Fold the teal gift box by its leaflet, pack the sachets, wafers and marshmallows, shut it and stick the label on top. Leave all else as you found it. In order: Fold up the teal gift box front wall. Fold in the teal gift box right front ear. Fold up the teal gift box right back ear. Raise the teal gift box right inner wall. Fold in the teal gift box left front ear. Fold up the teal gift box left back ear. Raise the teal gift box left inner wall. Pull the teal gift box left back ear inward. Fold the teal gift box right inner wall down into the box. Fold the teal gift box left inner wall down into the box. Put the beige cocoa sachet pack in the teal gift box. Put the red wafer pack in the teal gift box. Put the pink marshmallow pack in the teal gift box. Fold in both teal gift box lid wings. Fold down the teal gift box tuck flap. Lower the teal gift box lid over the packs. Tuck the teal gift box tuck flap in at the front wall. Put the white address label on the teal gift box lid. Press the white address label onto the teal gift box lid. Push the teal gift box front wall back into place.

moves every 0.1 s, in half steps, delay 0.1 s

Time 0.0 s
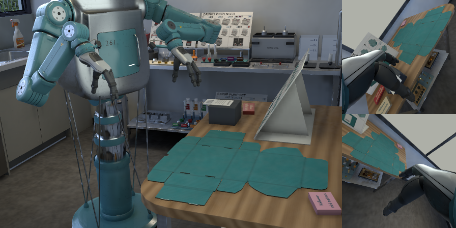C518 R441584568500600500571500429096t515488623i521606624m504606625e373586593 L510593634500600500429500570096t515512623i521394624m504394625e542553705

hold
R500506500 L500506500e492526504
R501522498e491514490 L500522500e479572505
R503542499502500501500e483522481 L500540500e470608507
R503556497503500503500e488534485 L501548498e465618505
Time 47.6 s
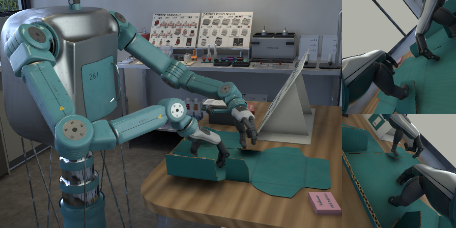C518 R523632527502599512600497509050t515514624i521579625m504580625e435590482 L556622539513587452478550584039t514490616i515416616m506457574e502586637

L519464543e511480542
L521474550
L520484551
L515498556
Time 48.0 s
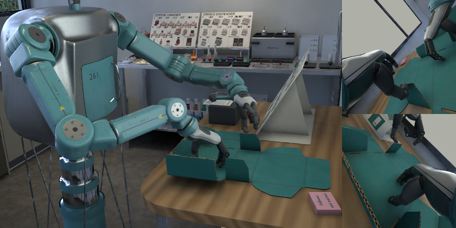C518 R523632527501599512600498509050t515514625i521579625m504580626e436590482 L560614549513587452478550584039t515491616i515416616m506457574e504582646

Rt498503499 L502510566506502502500
Rm501500501 L492518578508502503500
L489522587509502503500
L490524592509502503500
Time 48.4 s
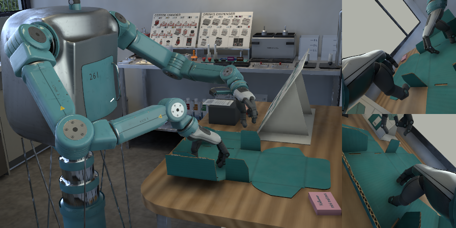C518 R523632527501599512600498509050t515514625i521579625m504580625e436590482 L560615563512588454478547585039t515491616i515416616m506457574e502581656

L490526590511502504500
Rm501499502 L491534586511504504500
L494544578514508503500e488488534
L498548567514510503500
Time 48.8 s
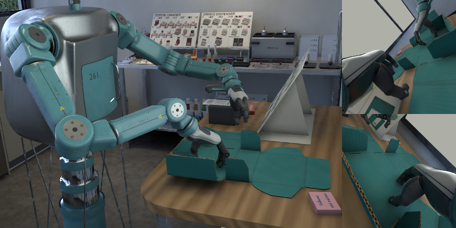C518 R523632527501599512600498509050t515514624i521579625m504580625e436590482 L558620583509592461479540589039t515491616i515416616m506457574e497580669

L501546553513508505500
Rt498504500 L499536534509506503500
L501518515
hold
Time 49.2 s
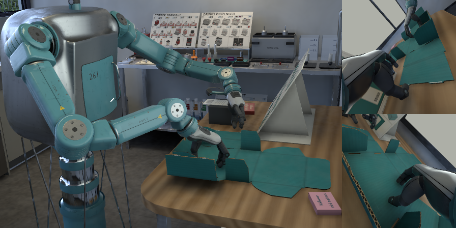C518 R523632527502599512600497509050t515514624i521579625m504580625e435590482 L557629595506595469484532593039t515491616i515416616m506457574e495579672

hold
hold
Rm500499501 L501512496
L498522493
L496518486
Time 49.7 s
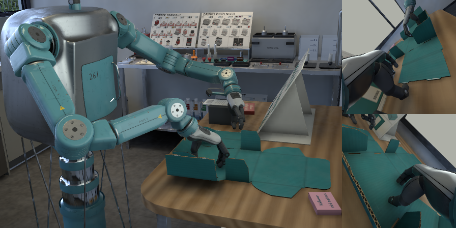C518 R523632527501599512600497509050t515514624i521579625m504580625e435590482 L557631595506595469484531594039t515491616i515416616m506457574e495579671

L496506482
L496506482
L497506484
L498502489
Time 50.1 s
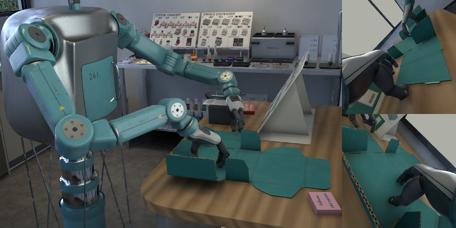C518 R523632527501599512600498509050t515514624i521579625m504580625e436590482 L556632593506595469484531594039t515490615i515416616m506457574e495580670

L498496493t501501500
L498488493
L498480493
L497474490
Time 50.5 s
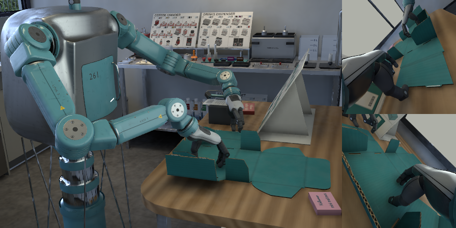C518 R523632527501599512600498509050t515514624i521579625m504580625e436590482 L555631591506595469484531594041t514492616i515416616m506457574e496580670

Rm501499501 L496470486496500501500t503498500
L494466481491500501500
L491462476485500499500t504497499
L488462468482500498500t505496499
